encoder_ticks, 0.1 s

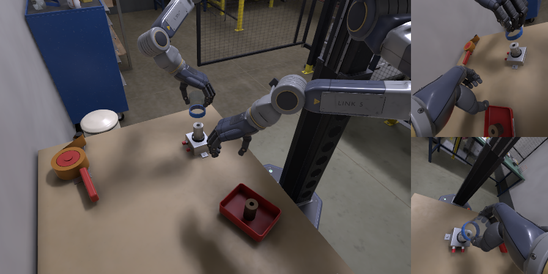R joints 8 86 -106 57 -53 94 58, 438 -33 982, 0 -1 -100, -97 23 0, 48, tips 15 18 124, 22 81 126, 4 80 125, -12 73 122, -27 75 109. L joints 77 78 -109 116 63 -42 13, 420 211 975, 0 -1 -100, -83 56 -1, 47, tips 15 -16 124, 21 -78 125, 4 -78 125, -12 -79 122, -28 -81 109. Torso joints 669. Base. Camera 648 656 1471, -25 -70 -67, -94 33 1
2144,3026,839,2697,1450,3112,2710,48,15,18,124,22,81,126,4,80,125,-12,73,122,-27,75,109,2926,2939,809,3369,2766,1571,2192,47,15,-16,124,21,-78,125,4,-78,125,-12,-79,122,-28,-81,109,669,0,0,2048

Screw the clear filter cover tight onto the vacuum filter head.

2080,3025,836,2645,1432,3157,2637,33,19,58,110,20,55,121,5,65,122,-12,74,122,-27,76,109,2926,2939,809,3369,2766,1571,2192,47,16,-16,124,21,-78,125,4,-78,125,-12,-78,122,-27,-81,109,669,0,0,2048
